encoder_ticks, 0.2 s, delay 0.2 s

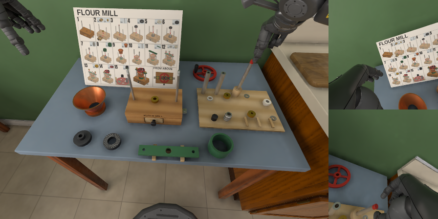R joints 121 45 -106 91 -107 76 -112, 607 -266 999, 0 0 -100, 94 -35 0, 17, tips 15 24 125, 15 69 126, 7 44 74, -10 41 66, -21 39 59. L joints 89 67 -40 104 -103 97 -130, 488 358 1102, 7 -25 -96, -97 -26 0, 96, tips 15 12 123, 21 -106 124, 4 -106 125, -13 -107 122, -28 -104 102. Torso joints 212. Base. Head 4 45. Camera 134 6 1291, 61 4 -79, 6 -100 -1
3424,2560,847,3086,825,2911,778,17,15,24,125,15,69,126,7,44,74,-10,41,66,-21,39,59,3060,2812,1595,3237,881,3156,567,96,15,12,123,21,-106,124,4,-106,125,-13,-107,122,-28,-104,102,212,0,0,2048,2089,2560

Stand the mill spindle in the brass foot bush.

3400,2564,839,3100,802,2893,799,16,15,25,125,15,69,126,7,44,73,-10,41,66,-22,39,60,3060,2813,1595,3237,881,3156,567,96,15,12,123,21,-106,124,4,-106,125,-13,-107,122,-28,-104,102,212,0,0,2048,2089,2560
